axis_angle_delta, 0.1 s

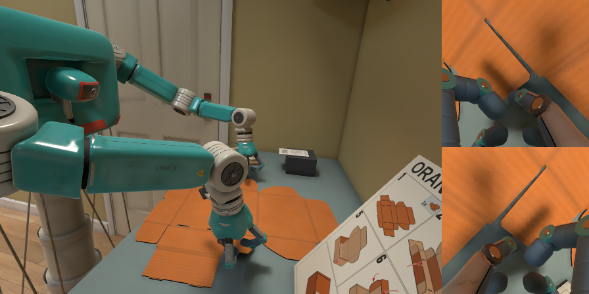R 575 -143 22, 13 20 -97, 99 0 13, 5, tips 0 1 123, 20 0 91, 0 20 91, -20 0 91. L 573 233 21, 13 -21 -97, -99 -1 -13, 5, tips 0 -1 122, 19 0 91, 0 -19 91, -19 0 91. Base. Camera 605 -529 373, -16 94 -30, 98 18 2

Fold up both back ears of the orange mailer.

right position: -0.1 1.1 1.4; rotation: 0.93 0.05 0.36 1.5; gripper: 0.7; thumb: 0.0 -0.2 0.0; index: 0.0 0.0 0.0; middle: 0.0 0.0 -0.1; ring: 0.0 0.0 0.0
left position: 0.0 -1.0 1.4; rotation: -0.88 0.08 -0.46 1.3; gripper: 0.7; thumb: 0.0 0.2 0.1; index: 0.0 0.0 0.0; middle: 0.0 0.0 0.0; ring: 0.0 0.0 0.0
base: 0.0 0.0 0.0
